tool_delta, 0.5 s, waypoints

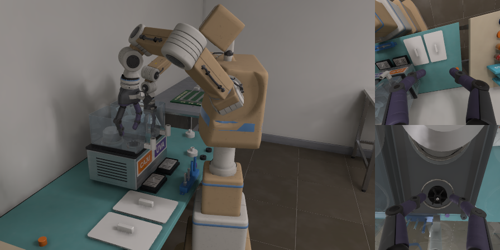R -190 640 1547, 0 100 0, 34 0 94, 48, tips 0 -31 145, 0 33 146. L -188 394 944, -8 100 4, -50 0 -86, 48, tips 0 33 146, 0 -32 146. Base. Camera 868, 1 37 93, 100 -3 0

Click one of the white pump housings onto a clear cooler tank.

R500499475500500500506t500496501i500502500 L500500500500500500501t500500499i500500500 B500500500
